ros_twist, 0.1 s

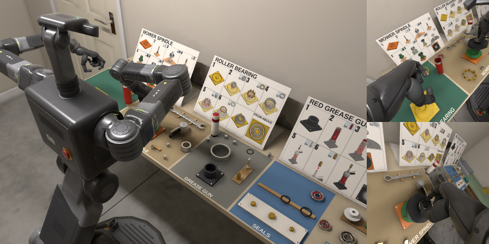R 372 81 150, 0 0 -100, 56 -83 0, 15, tips 15 26 125, 15 68 126, 7 43 71, -10 40 62, -21 39 57. L 347 434 201, -11 -33 -94, -94 34 -1, 18, tips 17 -24 106, 17 -70 107, 6 -43 74, -10 -41 66, -21 -39 60. Base. Camera -384 -811 1054, 56 51 -65, 67 -74 0

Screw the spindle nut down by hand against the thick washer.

right_twist: {linear: {x: -0.002, y: 0.004, z: -0.005}, angular: {x: 0.01, y: 0.00, z: 1.98}}
right_gripper: {position: 0.015}
right_thumb: {thumb_x: 0.000, thumb_y: 0.000, thumb_z: 0.000}
right_index: {index_x: 0.000, index_y: 0.000, index_z: 0.000}
right_middle: {middle_x: 0.000, middle_y: 0.000, middle_z: 0.000}
right_ring: {ring_x: 0.000, ring_y: 0.000, ring_z: 0.000}
right_little: {little_x: 0.000, little_y: 0.000, little_z: 0.000}
left_twist: {linear: {x: -0.003, y: -0.001, z: 0.001}, angular: {x: 0.00, y: 0.00, z: 0.00}}
left_gripper: {position: 0.017}
left_thumb: {thumb_x: 0.000, thumb_y: 0.000, thumb_z: 0.000}
left_index: {index_x: 0.000, index_y: 0.000, index_z: 0.000}
left_middle: {middle_x: 0.000, middle_y: 0.000, middle_z: 0.000}
left_ring: {ring_x: 0.000, ring_y: 0.000, ring_z: 0.000}
left_little: {little_x: 0.000, little_y: 0.000, little_z: 0.000}
cmd_vel: {linear: {x: 0.000, y: 0.000}, angular: {z: 0.00}}
